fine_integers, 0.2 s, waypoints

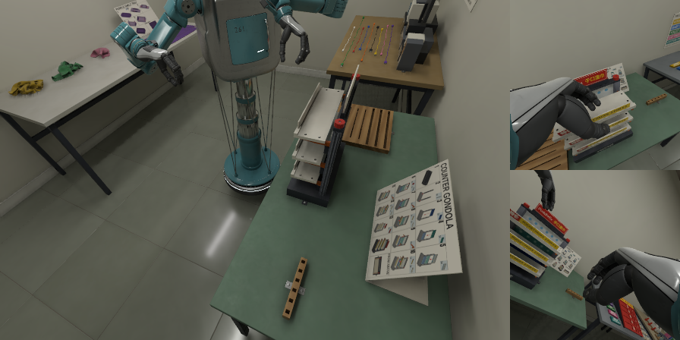R 392 -396 1228, 44 25 -86, 75 43 50, 19, tips 15 30 125, 24 64 126, 6 64 125. L 484 5 1245, 33 -38 -87, -75 -66 0, 40, tips 15 -19 125, 24 -74 125, 7 -74 125. Base. Camera 1213 -452 1600, -63 25 -74, 42 91 -5
39244,-39584,122769,13975,24314,6565,1945,1498,2969,12455,2368,6428,12586,621,6401,12531,48381,515,124531,25874,-11780,6910,3980,1532,-1935,12484,2357,-7395,12530,677,-7436,12523,0,0,0

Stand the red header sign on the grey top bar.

done
